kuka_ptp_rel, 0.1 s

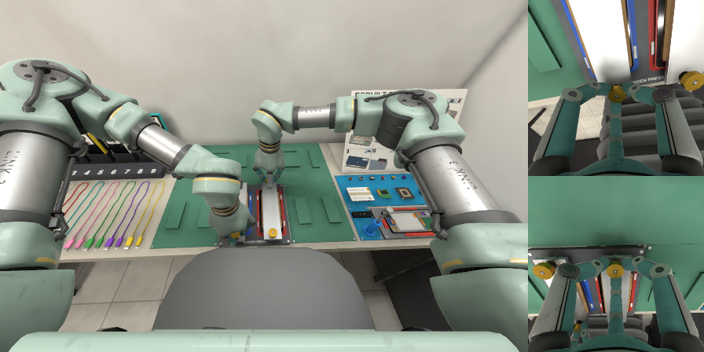R joints 96 13 -104 90 -112 93 -14, 503 -18 49, -1 -1 -100, -48 -88 1, 19, tips 0 -19 146, 15 9 145, -14 8 145. L joints 106 22 -114 138 -117 79 22, 311 81 49, 0 -1 -100, 34 -94 1, 19, tips 0 19 146, 14 -9 145, -14 -9 145. Torso joints 292. Base. Head 0 48. Camera 106 1 522, 67 0 -75, 0 -100 0

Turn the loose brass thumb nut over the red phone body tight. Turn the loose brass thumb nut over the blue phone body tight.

R: PTP_REL {A1 -0.75, A2 0.18, A3 1.11, A4 0.00, A5 -1.19, A6 1.10, A7 11.36}
R: GRIP(3.9)
R: SET_thumb({thumb_x 0.0, thumb_y 2.2, thumb_z -1.4})
R: SET_index({index_x -2.3, index_y -1.5, index_z -1.2})
R: SET_middle({middle_x 2.6, middle_y -1.2, middle_z -1.5})
L: PTP_REL {A1 1.10, A2 -0.72, A3 -1.29, A4 -0.26, A5 0.99, A6 -1.76, A7 -11.18}
L: GRIP(3.6)
L: SET_thumb({thumb_x 0.0, thumb_y -2.4, thumb_z -0.9})
L: SET_index({index_x -2.5, index_y 1.5, index_z -2.0})
L: SET_middle({middle_x 2.5, middle_y 1.0, middle_z -2.0})
